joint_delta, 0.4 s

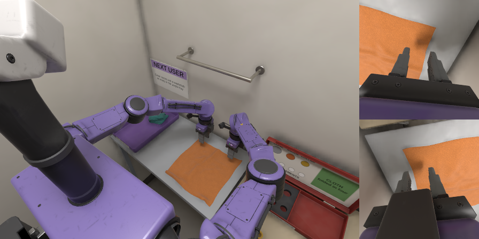R joints 82 13 76 50 69 88 -76, 620 -108 864, -3 0 -100, -100 5 3, 40. L joints 87 0 57 39 -41 -82 -35, 627 63 864, -3 0 -100, 100 -5 -3, 40. Torso joints 803. Base. Camera 34 -278 1638, 56 48 -68, 60 -80 -7

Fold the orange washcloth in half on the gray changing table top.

R498491501483500496493500 L491483499467503492496500 B500500500
